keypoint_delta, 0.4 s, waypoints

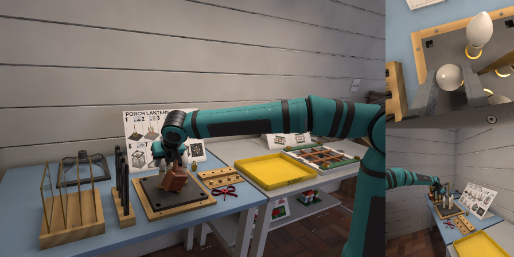R -87 406 781, -24 84 50, 90 0 43, 31. Base. Camera 555, 2 31 95, 100 -7 0

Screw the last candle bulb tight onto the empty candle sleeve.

R466500494549499538579501486 B500500500
